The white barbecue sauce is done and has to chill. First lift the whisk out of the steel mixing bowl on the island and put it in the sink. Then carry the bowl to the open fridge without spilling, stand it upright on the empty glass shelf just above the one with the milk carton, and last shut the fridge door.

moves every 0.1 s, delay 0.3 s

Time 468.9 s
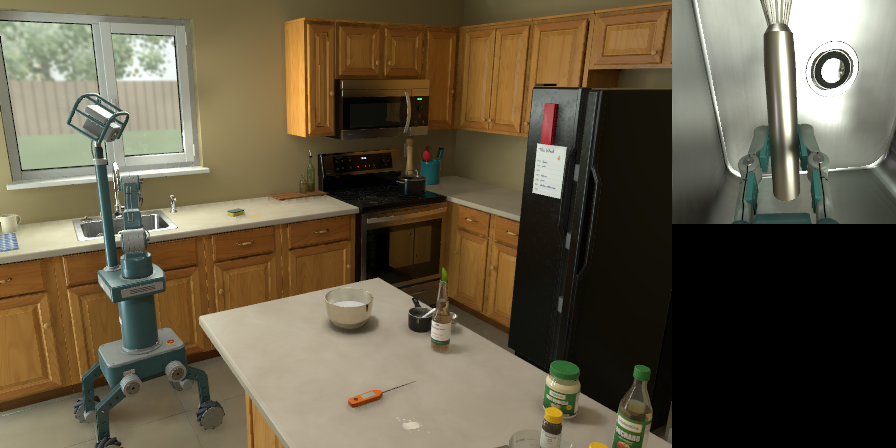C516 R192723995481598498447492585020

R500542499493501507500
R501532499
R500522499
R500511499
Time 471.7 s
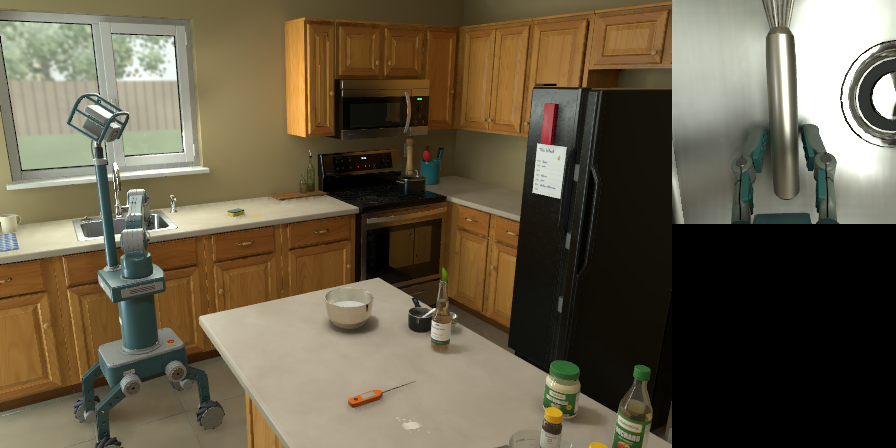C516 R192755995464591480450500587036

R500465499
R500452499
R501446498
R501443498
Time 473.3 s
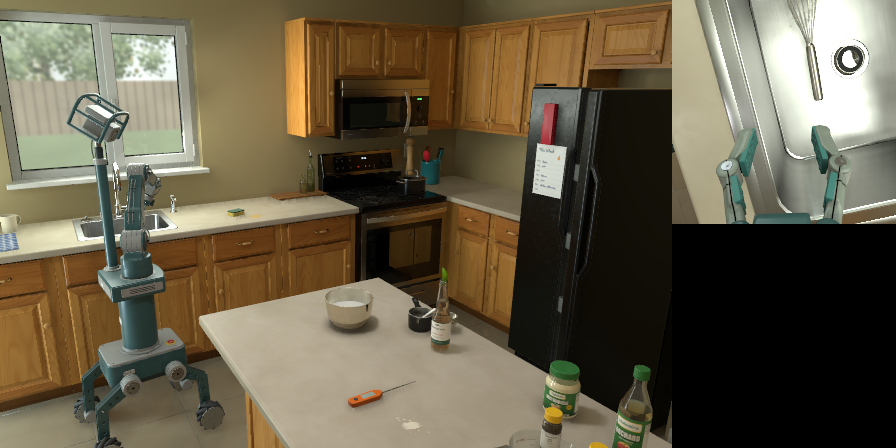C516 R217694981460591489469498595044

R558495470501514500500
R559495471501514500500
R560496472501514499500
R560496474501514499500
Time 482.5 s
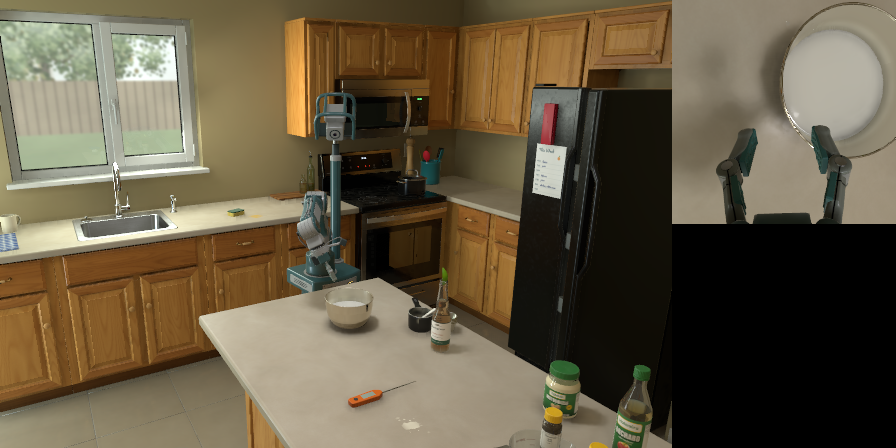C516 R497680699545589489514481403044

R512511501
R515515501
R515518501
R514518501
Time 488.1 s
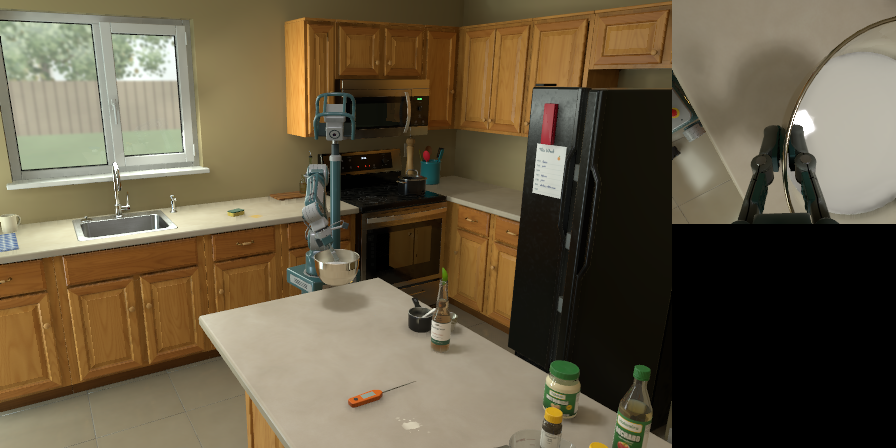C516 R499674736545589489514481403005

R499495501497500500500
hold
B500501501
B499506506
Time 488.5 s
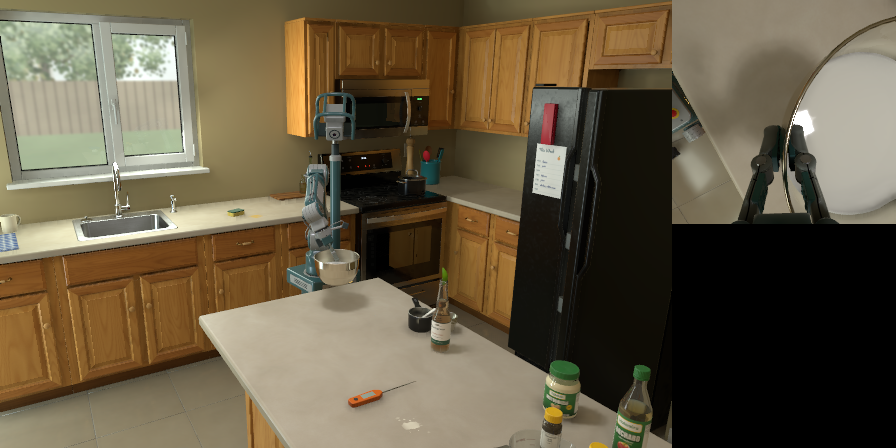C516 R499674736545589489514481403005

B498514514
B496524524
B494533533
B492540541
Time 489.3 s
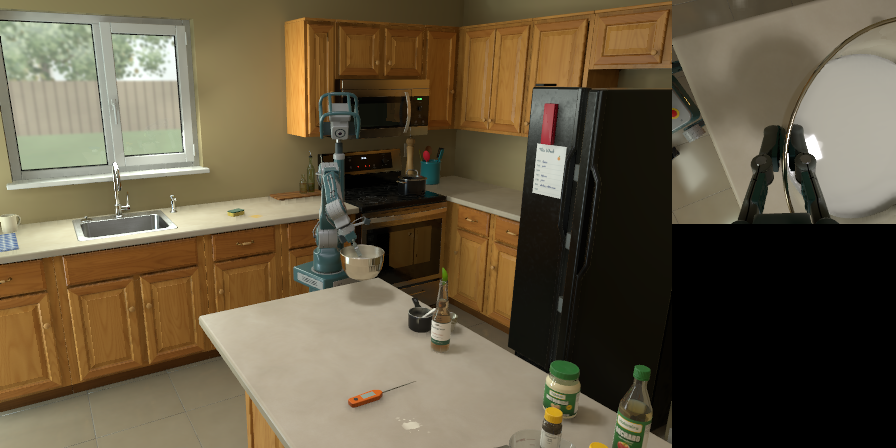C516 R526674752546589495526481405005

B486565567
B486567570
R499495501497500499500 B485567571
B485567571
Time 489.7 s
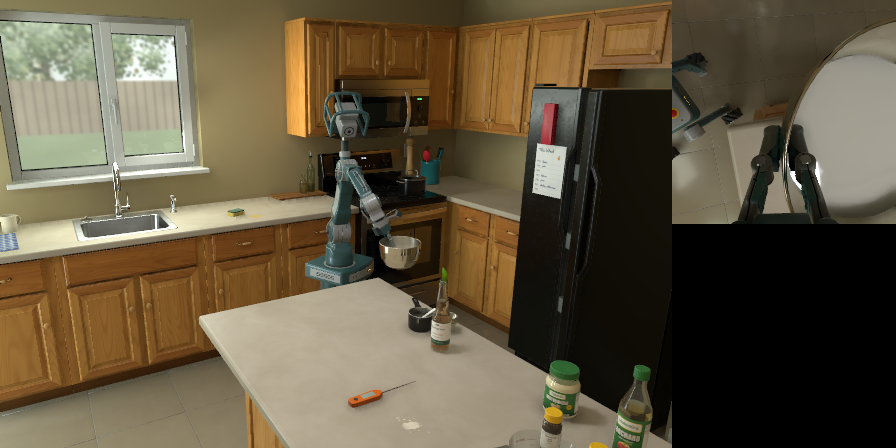C516 R568674789546589505546481413005

R498496500497500499500 B485565569
B486563566
R498495500 B487559562
B489555557
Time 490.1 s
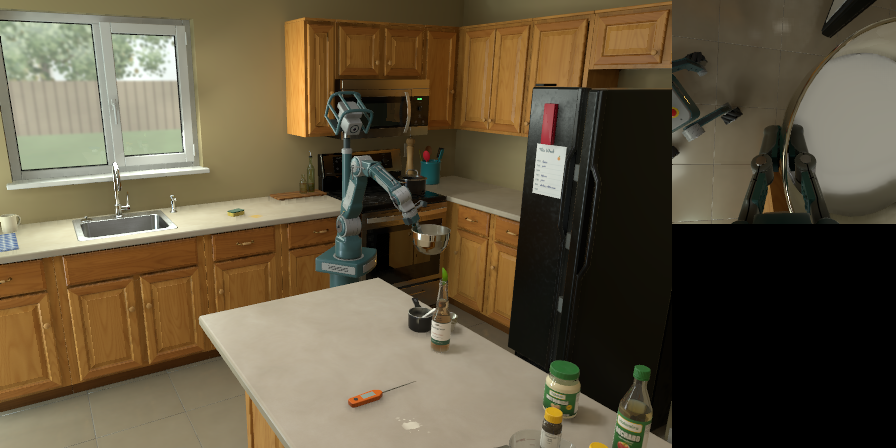C516 R601674835543589514563481425005

B491549551
B492542544
B493534536
R498496497498500498500 B495526528
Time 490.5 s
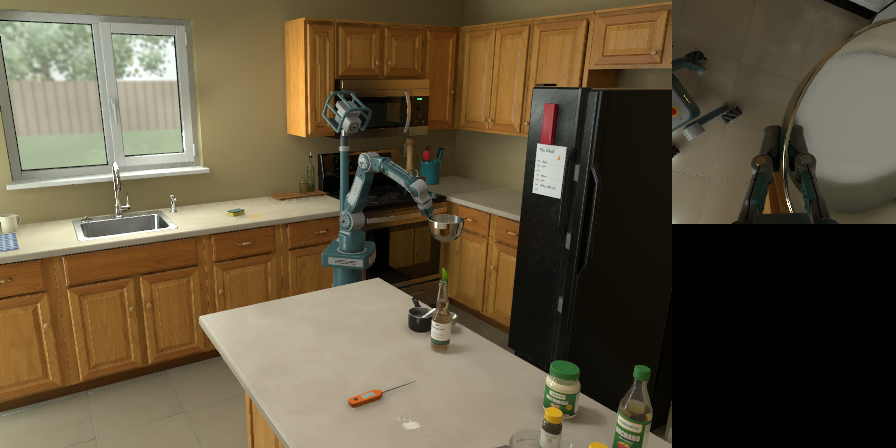C516 R620674877540589521576481437005

B497517519
B499508509
B501501503
B505497502
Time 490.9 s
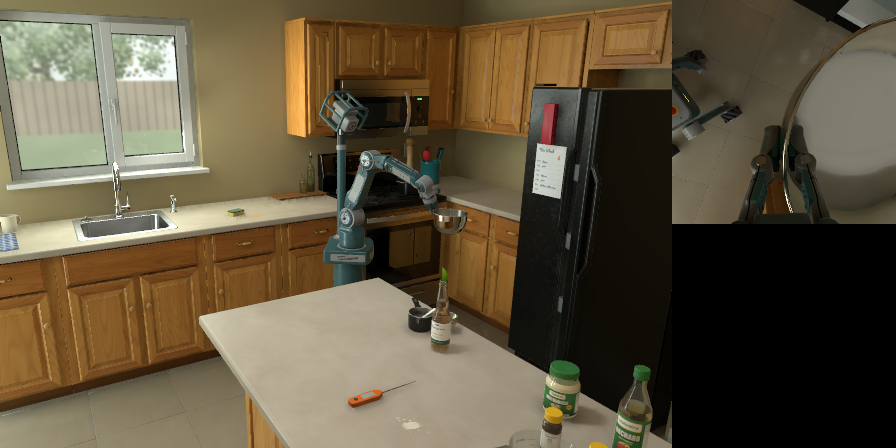C516 R627674899538589524581481445005

B510494504
B514491507
R499495500499500497500 B519488509
B523485512
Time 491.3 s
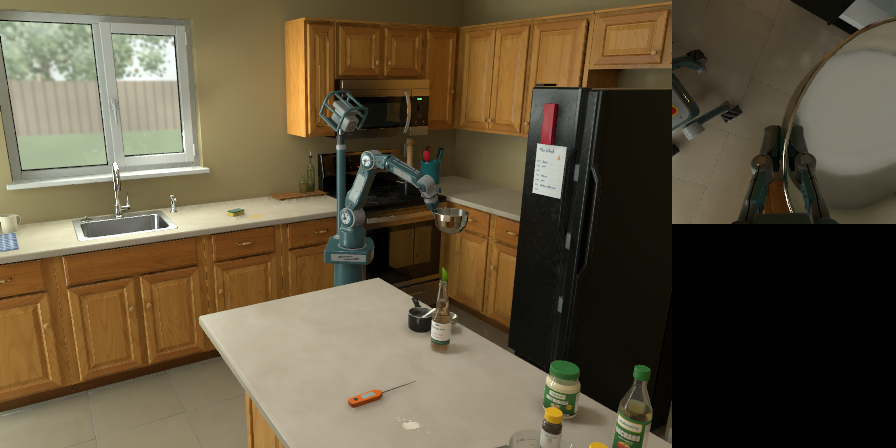C516 R629674899537589525581481445005

B528482514
B532479516
B536476518
B539473520
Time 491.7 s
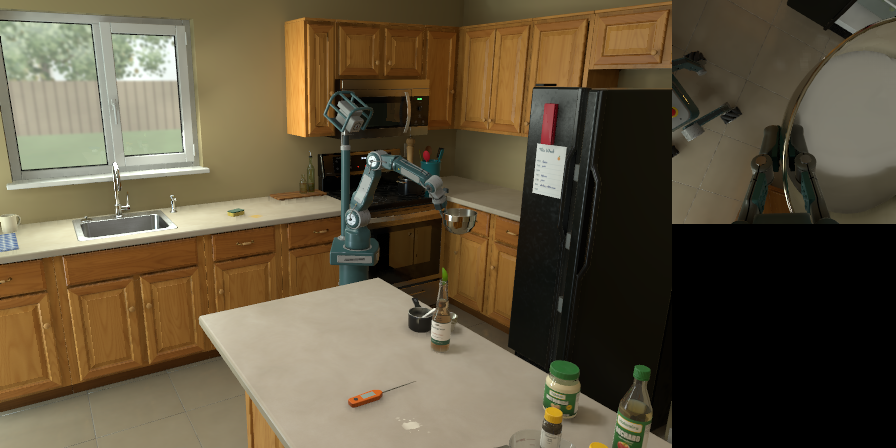C516 R639674896537589526583481448005

B543472521
B547470523
R499496499 B550468525
B552466526
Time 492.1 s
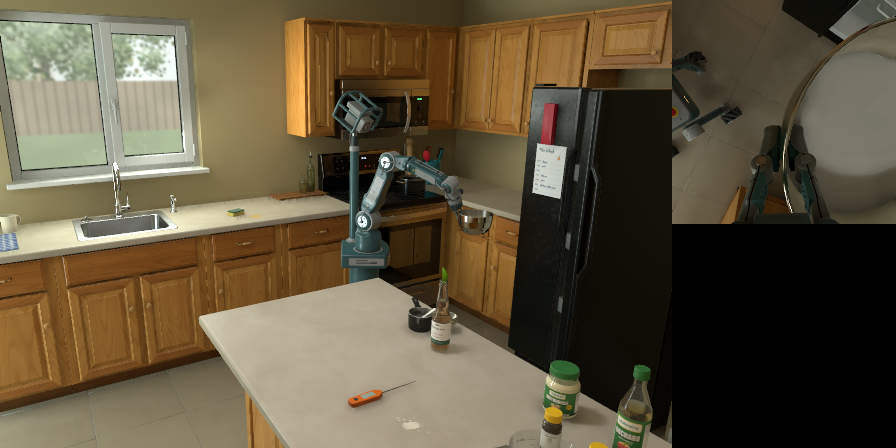C516 R661674891535589529586481453005

B554465527
B556464528
B559462529
B560461530
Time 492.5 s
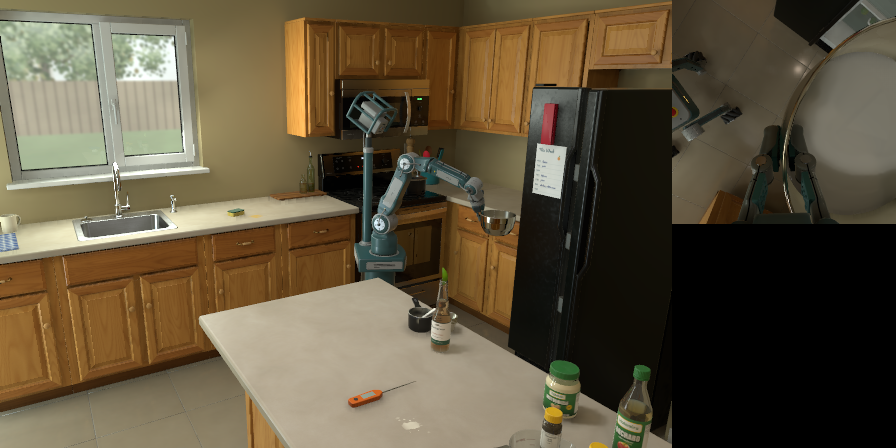C516 R684674886533589531589481459005

B561461531
B562461531
B562460531
B562460531
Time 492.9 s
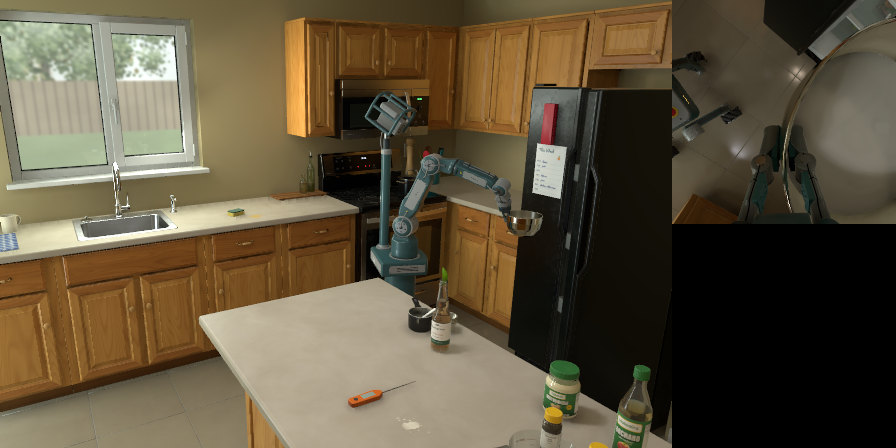C516 R716674883530589534593481467005

B561461531
B561461530
B560462530
B558463529
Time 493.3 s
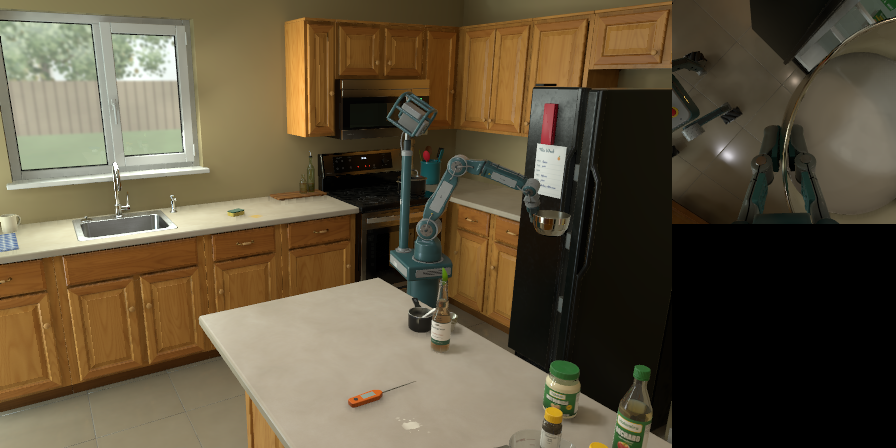C516 R749674883527589537595481476005

B556464528
B554465527
B551466526
B548468524
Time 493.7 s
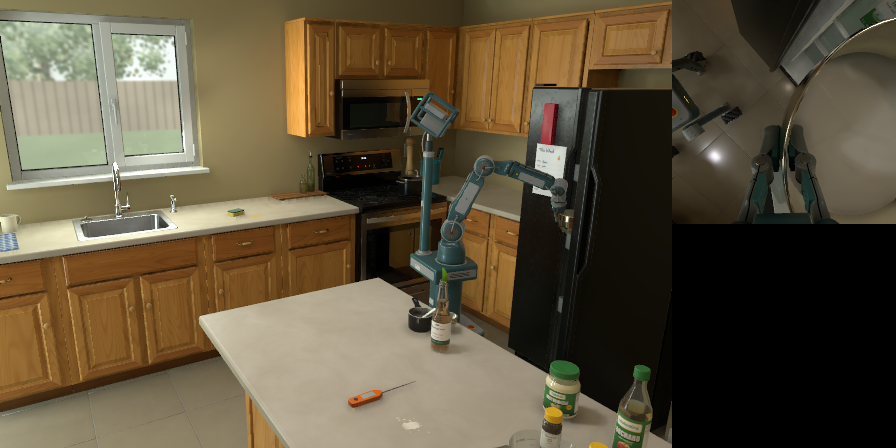C516 R784674886523589539597481486005

B545471523
B542473521
B538475519
B535477517
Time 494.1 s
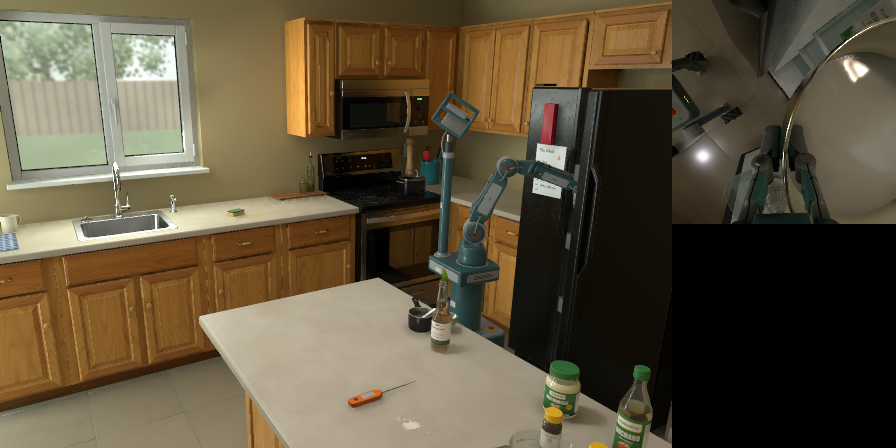C516 R810674891520589541598481493005

B531480516
B526483513
B521486511
B517489509
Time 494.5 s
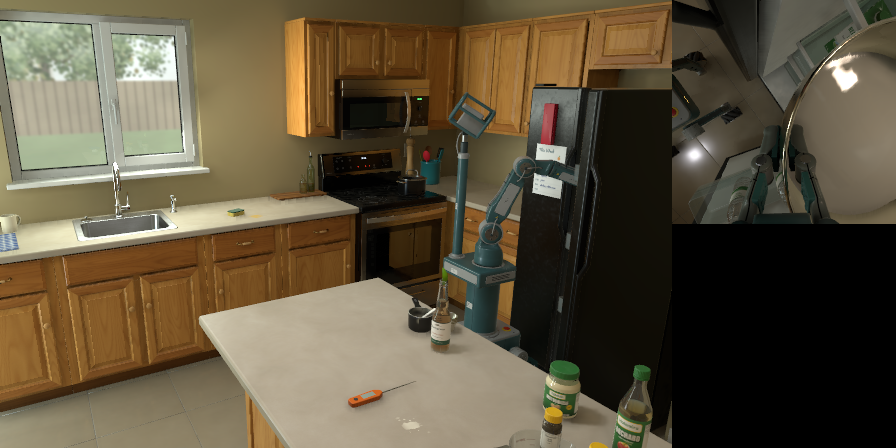C516 R828674896518589542598481499005

B513491507
B508494504
hold
hold
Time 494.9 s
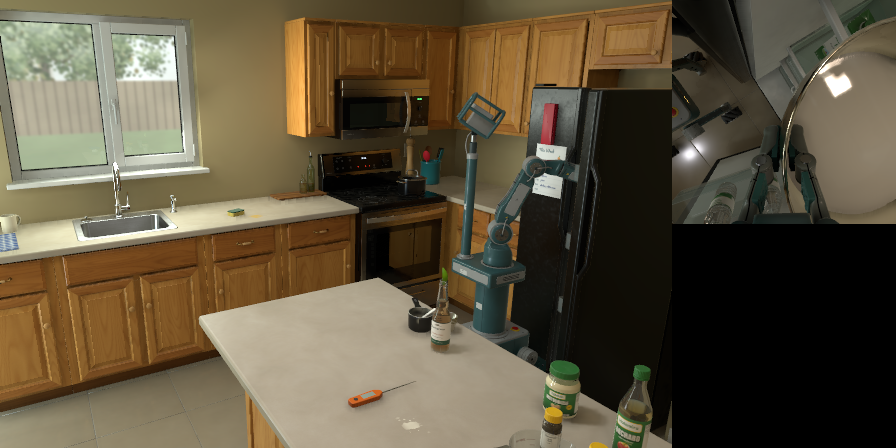C516 R838674899517589542598481501005

hold
hold
hold
hold
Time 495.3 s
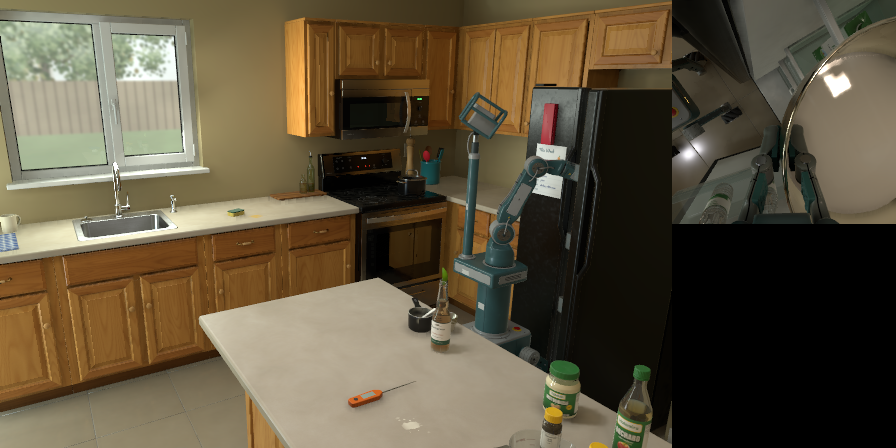C516 R838674899517589542598481502005

hold
R504498501
R510501503
R517503505
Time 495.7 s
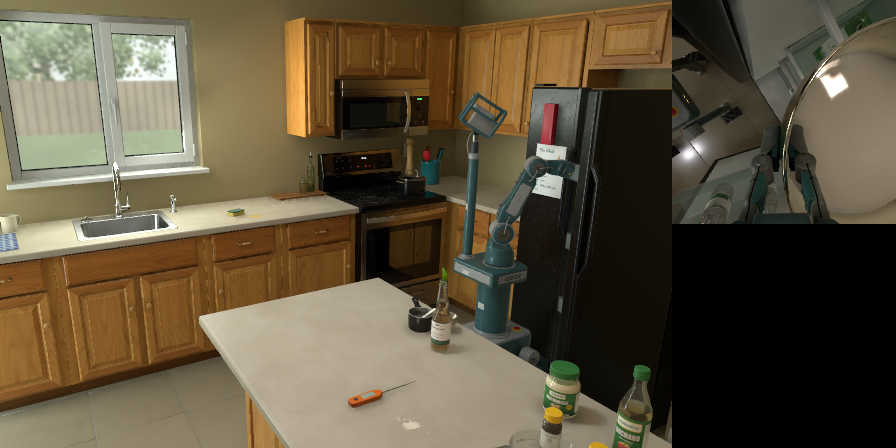C516 R839674899517589542598481502005

R522505505
R527507506
R529508507
R530508508
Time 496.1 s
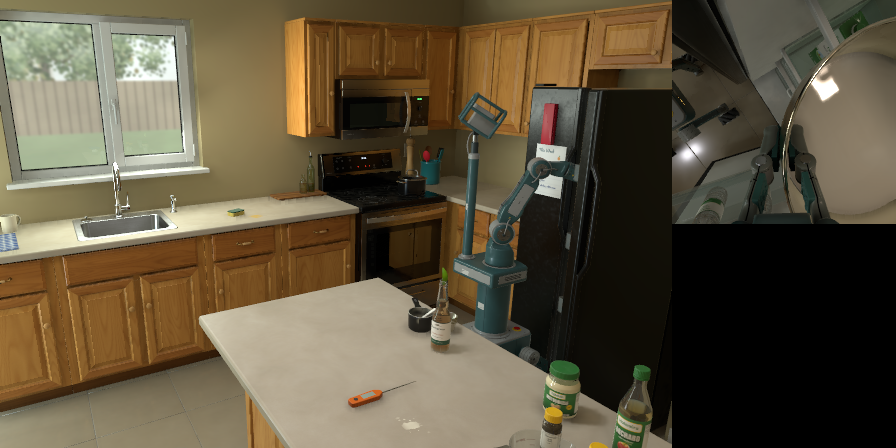C516 R844676900516589542598481502005

R530508507499500497500
R530507507
R529507507
R528506507500500496500
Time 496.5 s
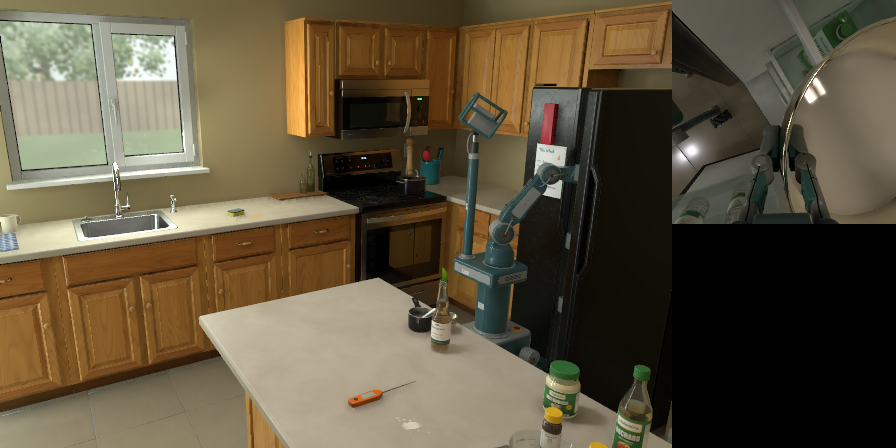C516 R858682904516589542598481502005

R527504507
R526503507
R526503506
R524502505
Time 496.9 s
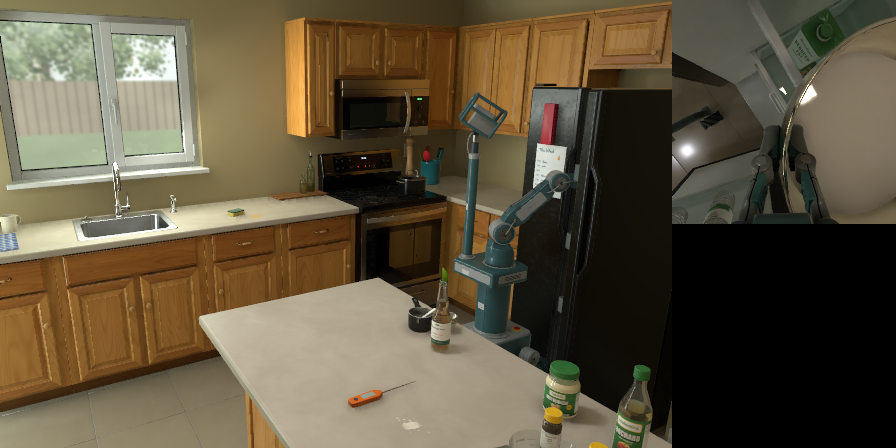C516 R871687907516589542598481502005

R522501505
R518502504500501497500
R512504503
R506503502500500498500
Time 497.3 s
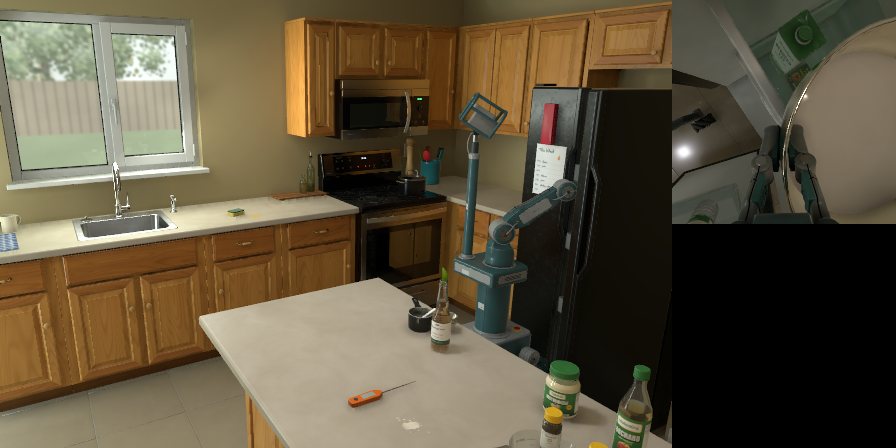C516 R883691910516589542598481502005

R503502501
R502499500
hold
hold
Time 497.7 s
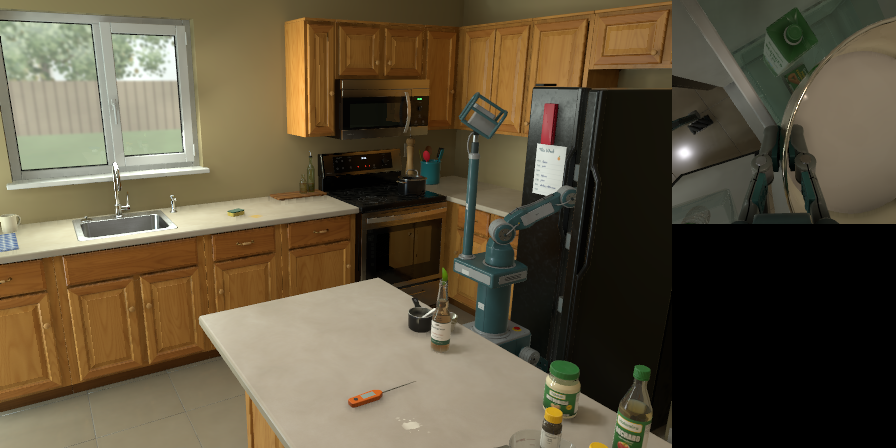C516 R887695911515590542598482502005

R499495500
R499498501500500501540
R499498501500500501540
R499499500500500499540
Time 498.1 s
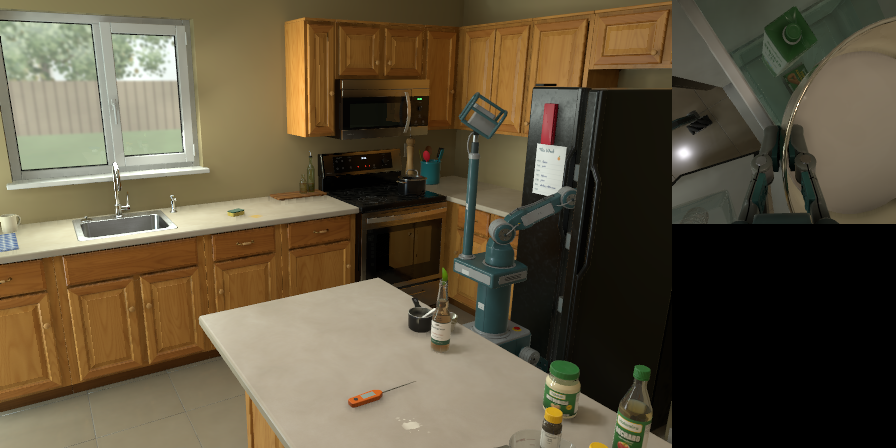C516 R887695911516589542598482502005

R499499500500500499540
R499500500499500500530
hold
R498499500500500499500
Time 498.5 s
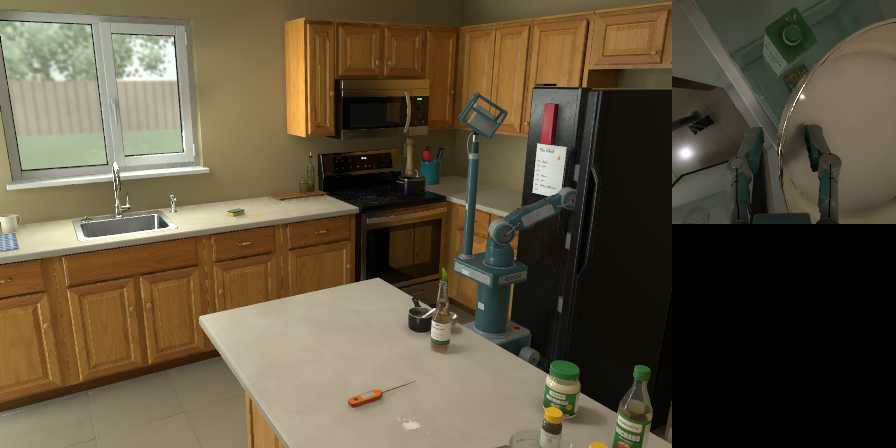C516 R887695911515590542598483502043

hold
R498498499
R497492493
R495485486
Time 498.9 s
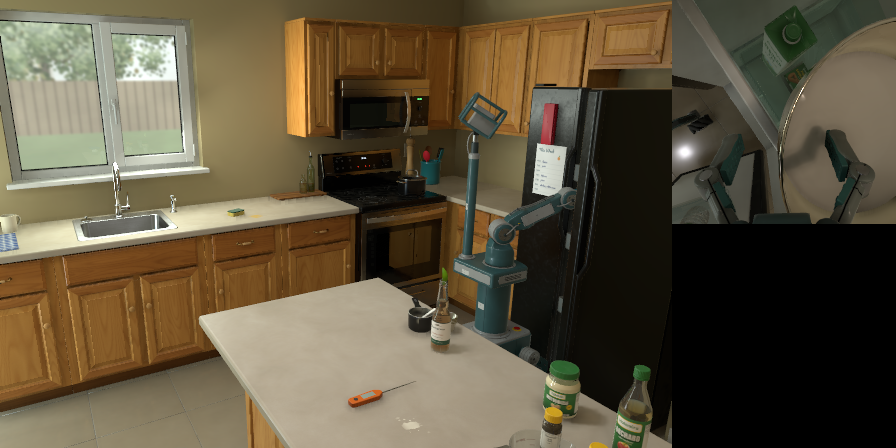C516 R887695911516590541598482502064

R494476483
R492471483
R482472484
R471476486
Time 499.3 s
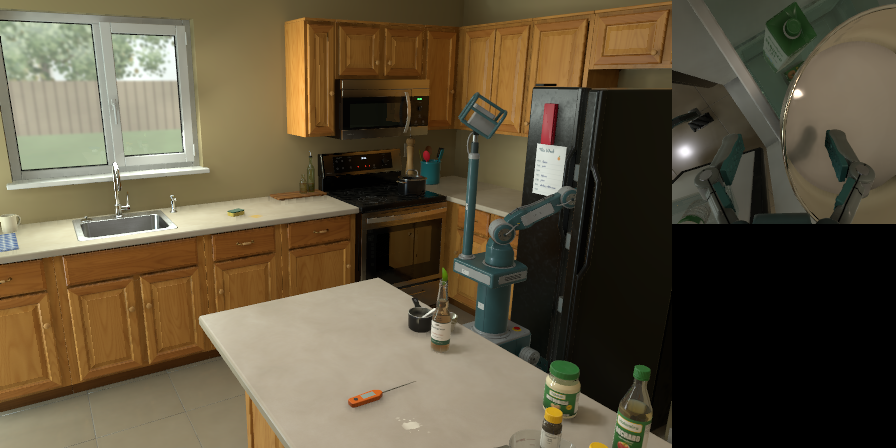C516 R886691907516590541598482502064

R461484490
R454492493500501501500
R450497494501503501500
R449499494503505501500
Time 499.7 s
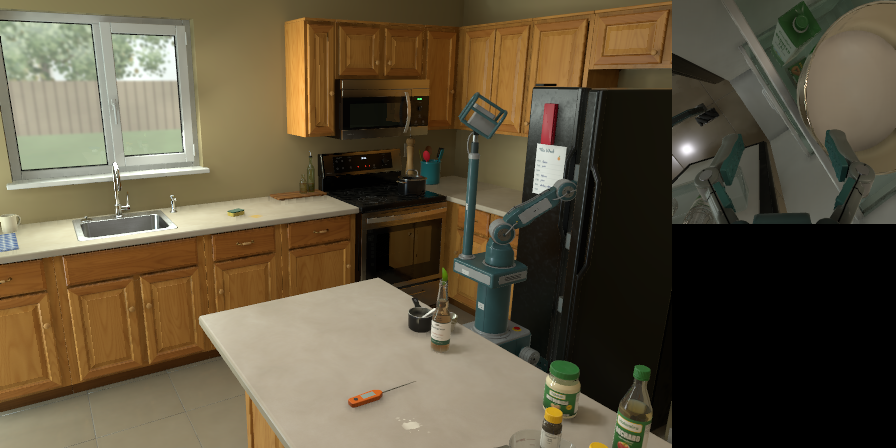C516 R875680900516589542598482502064

R448502496504507502500
R449505497505509503500
R450508498506512503500
R450509499508514503500
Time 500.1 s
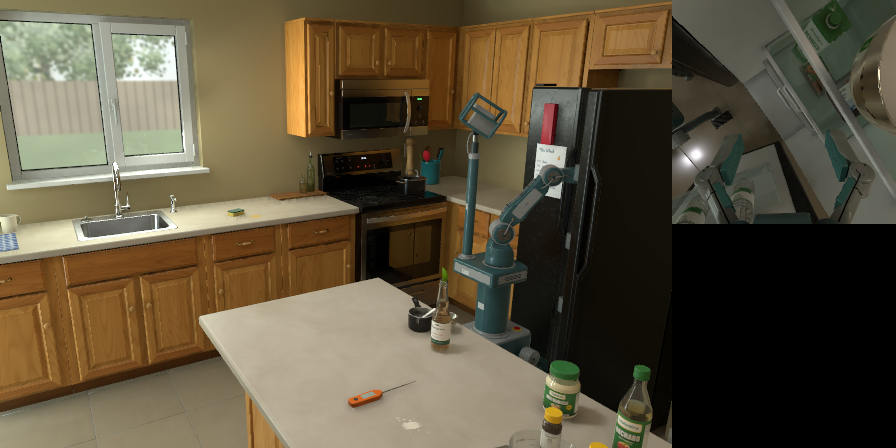C516 R853680898518588544598483493064

R451509499508515504500
R452510499508515504500
R453510499508514503500
R455509500507514503500
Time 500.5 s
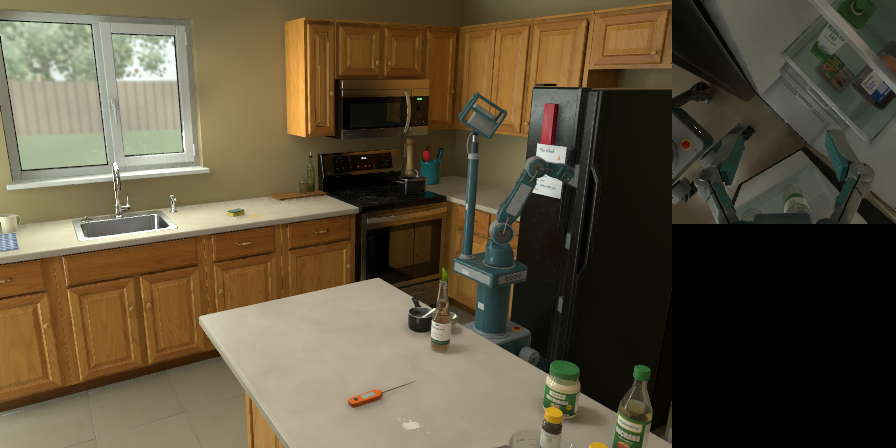C516 R832685897524584549595490471064

R464507500506511503500
R474504499504508502500
R487502499502504501500
R495500500
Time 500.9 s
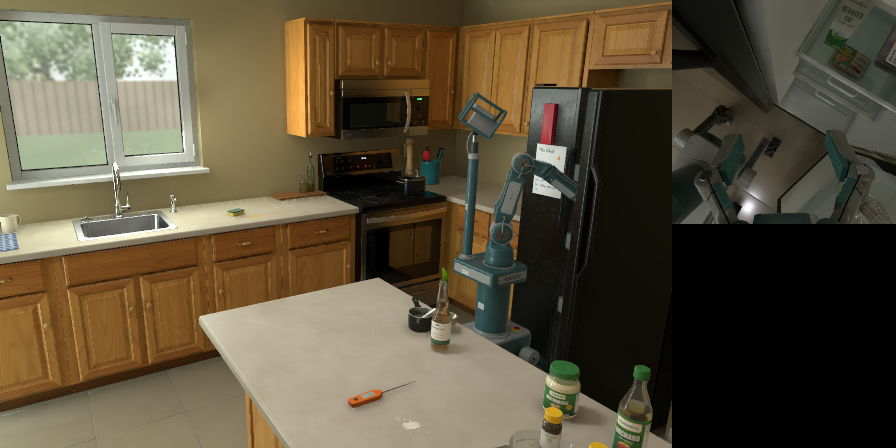C516 R815689897530580552588497453064

hold
hold
hold
hold
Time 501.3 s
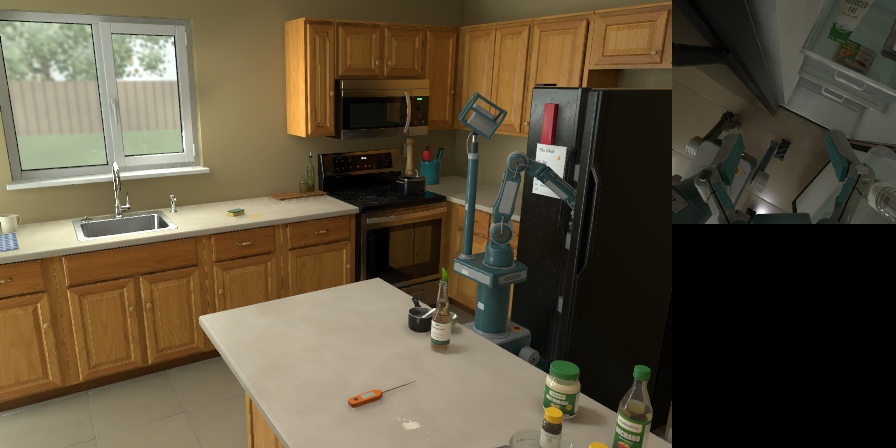C516 R810690897532579553586499449064

hold
R501499499
hold
hold
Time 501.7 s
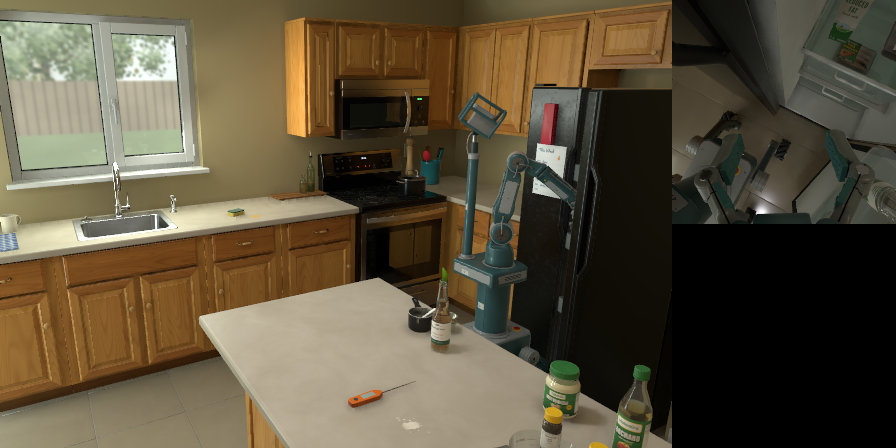C516 R810690897532579553586499449064

hold
B497501500
B487502501
B472504503
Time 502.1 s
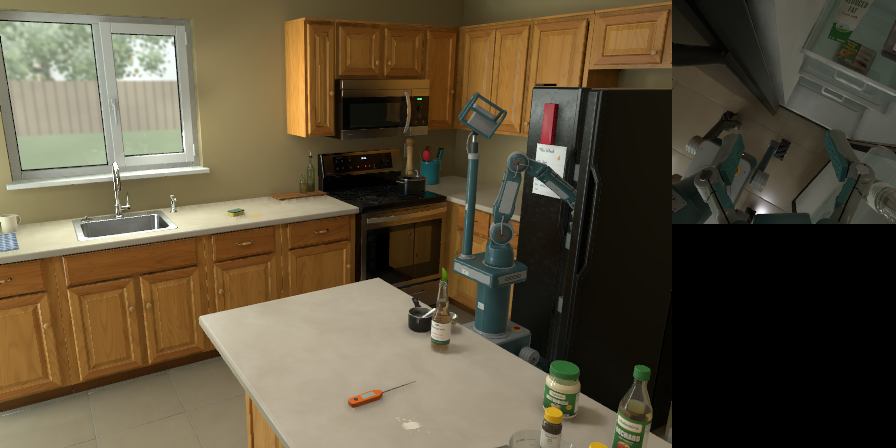C516 R810690896532579553586499449064

R498498500 B458506504
B449508505
B444509505
B445509505
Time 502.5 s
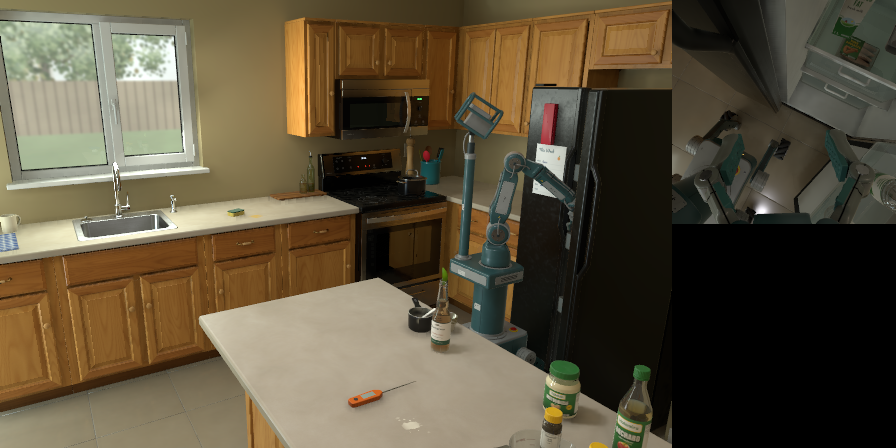C516 R800690893531579553586500449064

B450507505
B459506504
B472504502
B487502501
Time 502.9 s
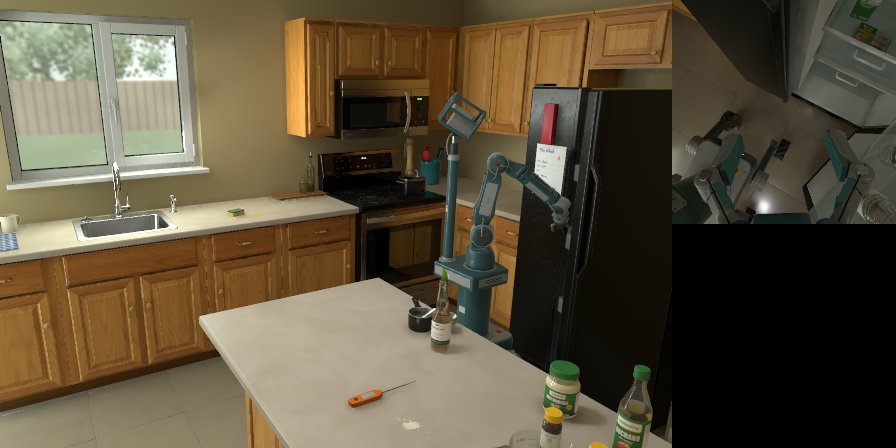C516 R778690887531579553587499451064

B491501500
B481502498
B465505496
B452507494
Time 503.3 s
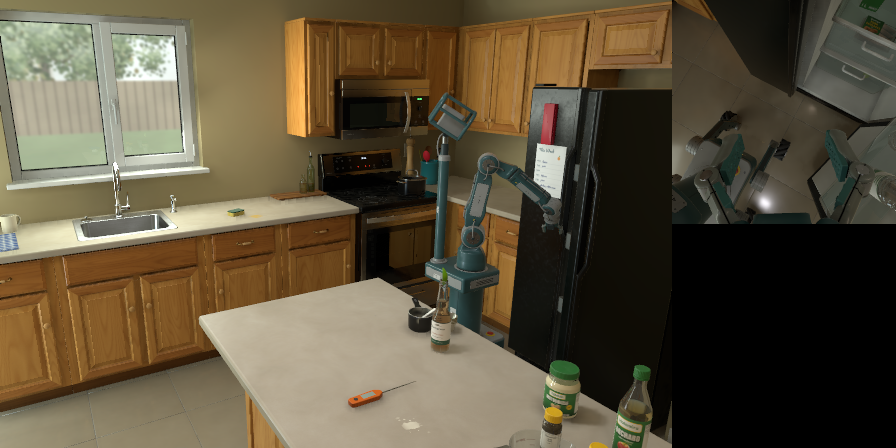C516 R770690884531579553587499451064

B447508493
B448508494
B457506495
B470504496
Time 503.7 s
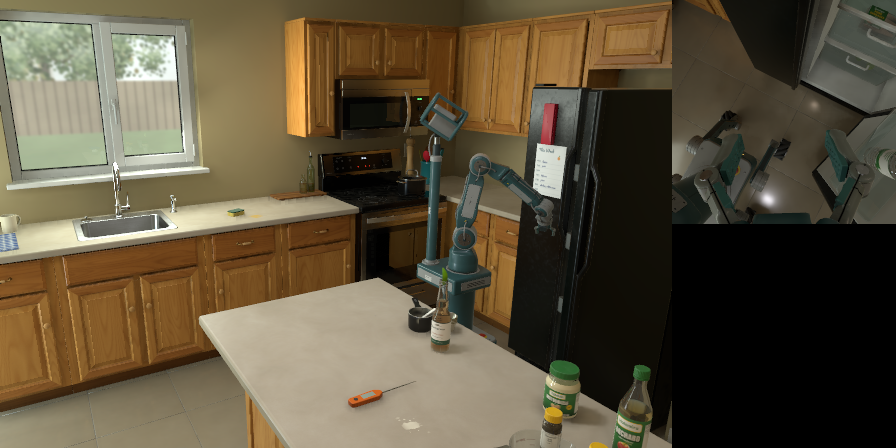C516 R755690876531579553587500450064

B486501498
hold
hold
hold
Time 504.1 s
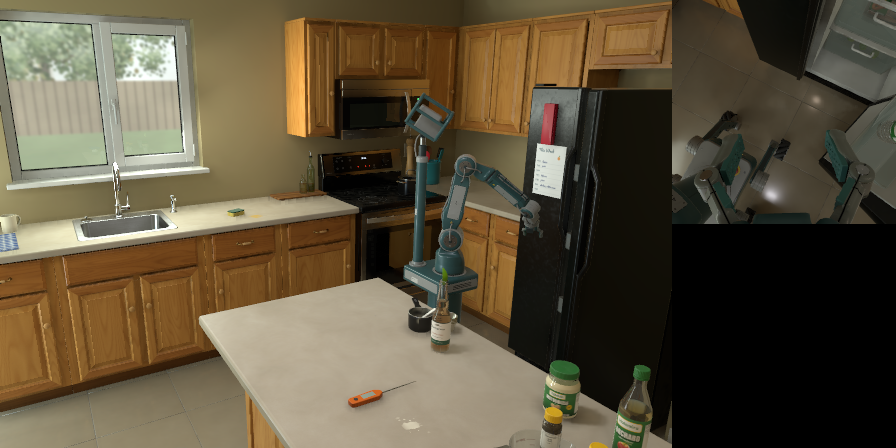C516 R739690868532579553586499449064

hold
hold
R498505489501501499460
R496512477503501498460
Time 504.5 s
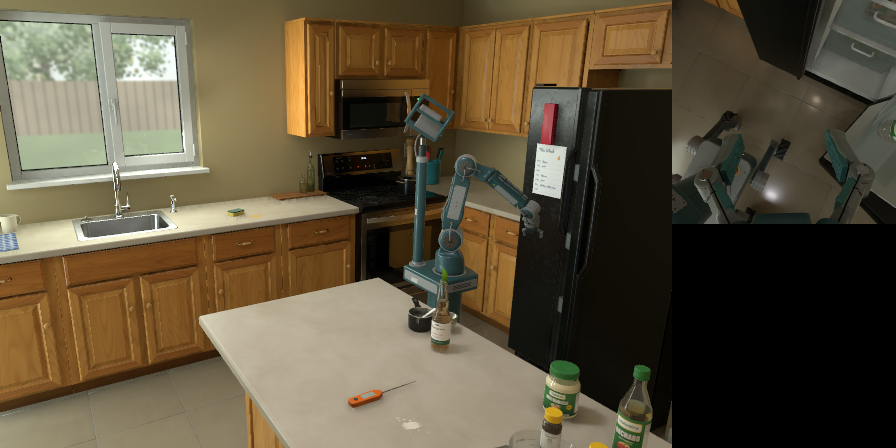C516 R740690868532579553586499449064

R495519465504501497460
R494524457504502497460
R493527453505503497466
R493527452505503497500
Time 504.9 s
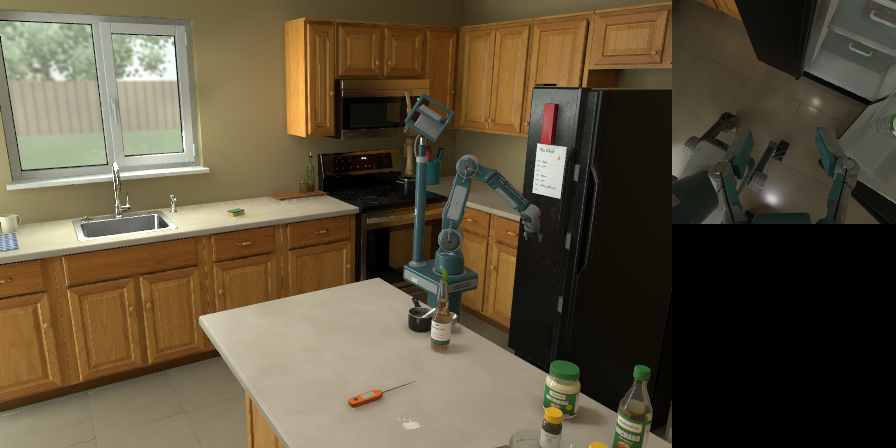C516 R739694861534577555585499448043

R493527452505503496500
R493527453505502496500
R493527453505502497500
R493526453505503497500
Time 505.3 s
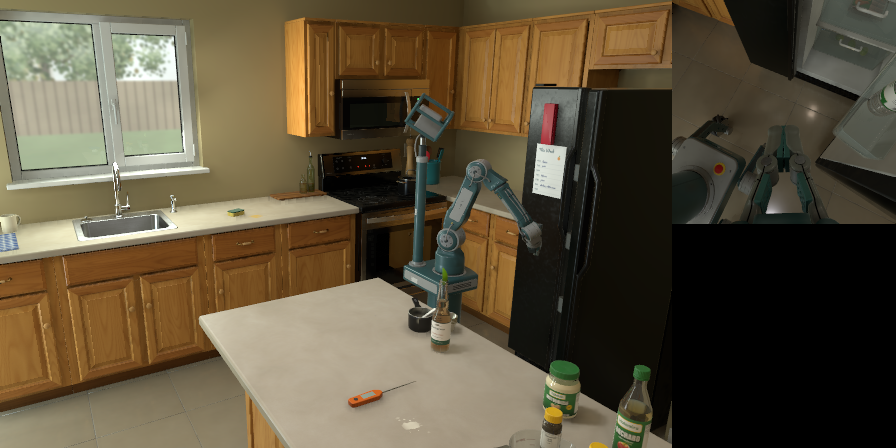C516 R736707838541569559583499444000

R494525452504503497500
R497524452504502497500
R500523451503502497500
R503522450502502498500
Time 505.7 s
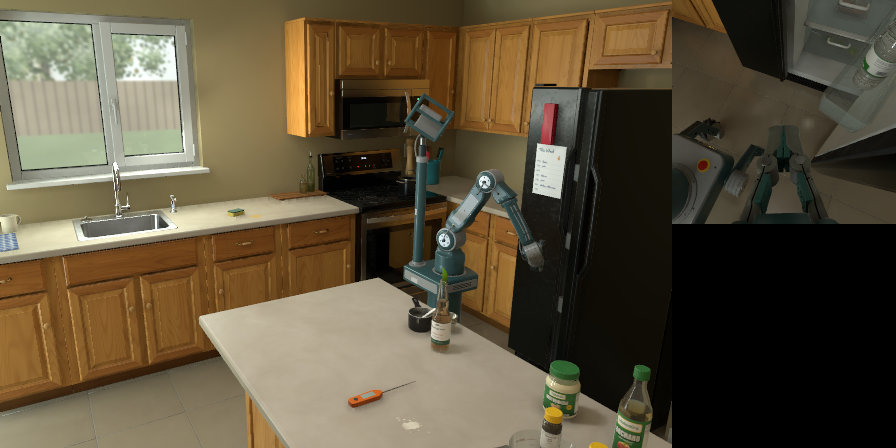C516 R734718820546563563581500441000

R507518450502501499500
R511516450
R514514450500501500500
R516512451
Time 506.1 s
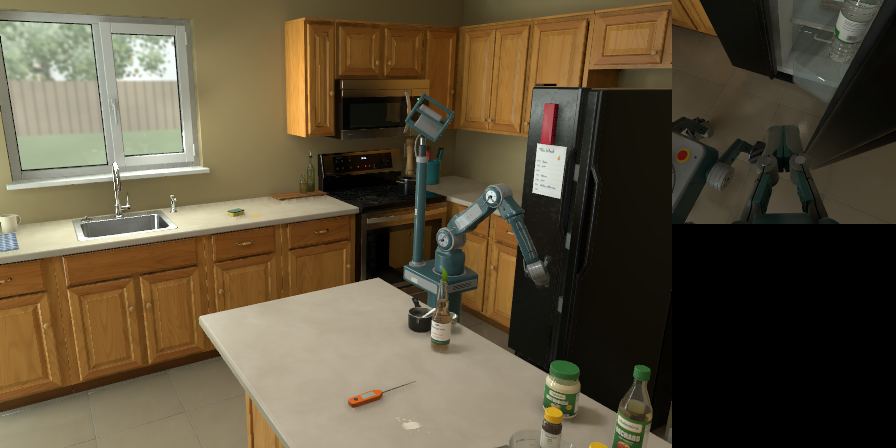C516 R735728798550558565579500439000

R520512452
R524512456
R534511469
R543509484
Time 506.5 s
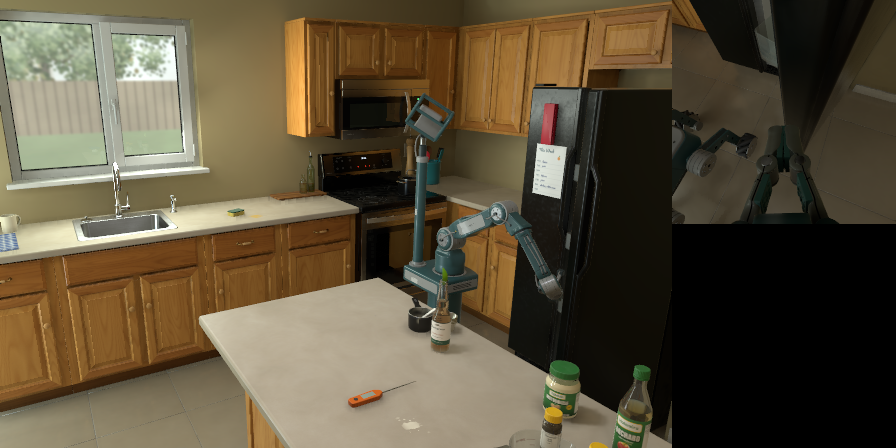C516 R743736773550557565579500439000

R548507501
R547504513
R539501516
R528499513
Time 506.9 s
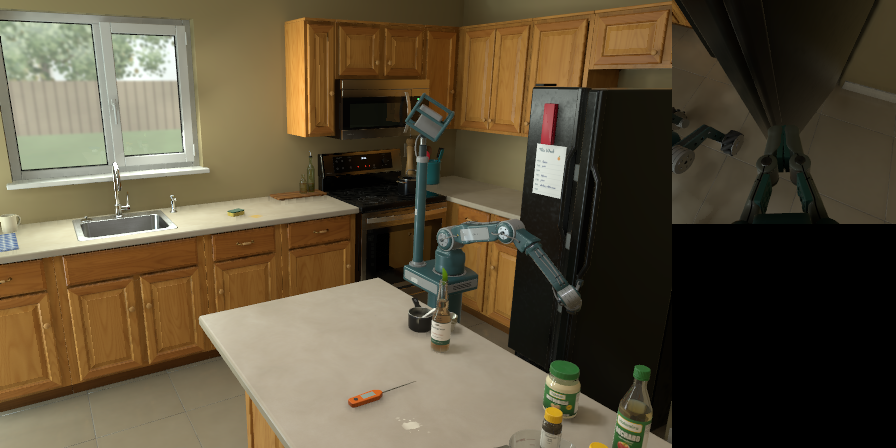C516 R757741764550557565579500439000

R515498508
hold
hold
hold
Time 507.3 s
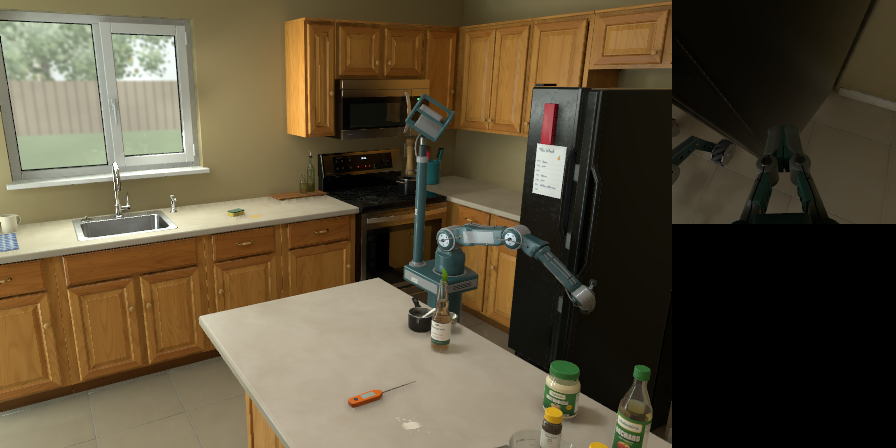C516 R771742769550558565579500439000

hold
hold
hold
hold
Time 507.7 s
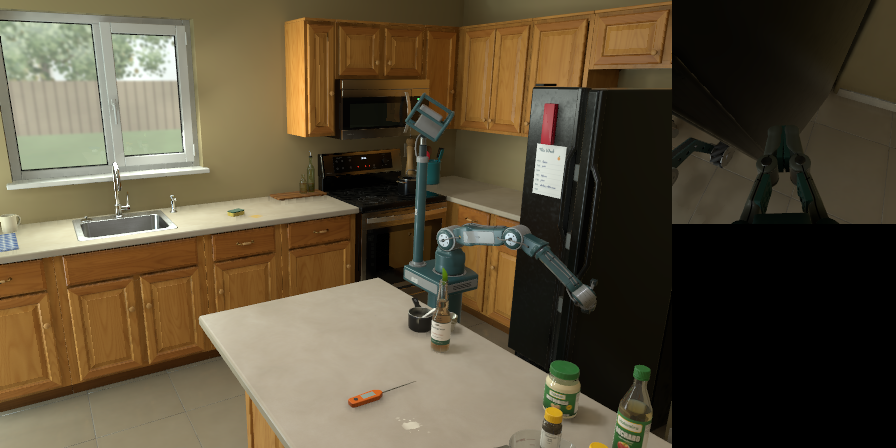C516 R772742769550558565579500439000

R497498511
R494499522
R492500529
R491500534
